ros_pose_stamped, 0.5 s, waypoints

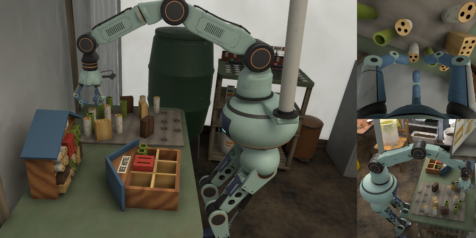R 640 -5 114, -1 0 -100, 19 98 0, 36, tips 0 -26 132, 23 13 132, -23 13 132. Base. Camera 407 1110 581, -11 -90 -43, -99 9 7
pose: {position: {x: 0.6400, y: -0.0050, z: 0.1144}, orientation: {x: -0.093, y: -0.996, z: -0.001, w: 0.004}}
gripper: {position: 0.0357}
thumb: {thumb_x: 0.0000, thumb_y: -0.0256, thumb_z: 0.1322}
index: {index_x: 0.0226, index_y: 0.0127, index_z: 0.1325}
middle: {middle_x: -0.0227, middle_y: 0.0127, middle_z: 0.1324}
base: {forward: 0.0000, left: 0.0000, turn_left: 0.000}

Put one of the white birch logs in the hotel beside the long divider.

pose: {position: {x: 0.6448, y: -0.0117, z: 0.1019}, orientation: {x: -0.093, y: -0.996, z: 0.000, w: 0.001}}
gripper: {position: 0.0355}
thumb: {thumb_x: 0.0000, thumb_y: -0.0257, thumb_z: 0.1321}
index: {index_x: 0.0228, index_y: 0.0127, index_z: 0.1324}
middle: {middle_x: -0.0228, middle_y: 0.0127, middle_z: 0.1323}
base: {forward: -0.0004, left: -0.0003, turn_left: 0.000}
